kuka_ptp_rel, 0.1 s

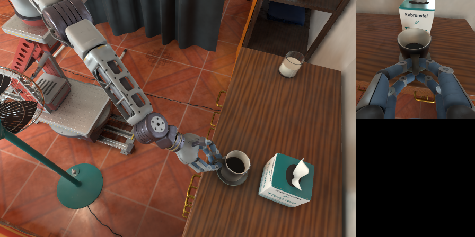R joints 30 84 35 66 31 2, 1033 -358 71, 80 10 -60, 14 -99 2, 7, tips 18 -12 145, 18 11 146, -18 9 145, -18 -9 145. Torso joints 584. Camera 999 -639 796, -16 47 -87, 94 33 1

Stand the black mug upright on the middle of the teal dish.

GRIP(6.8)
SET_thumb({thumb_x -0.1, thumb_y -1.6, thumb_z 0.3})
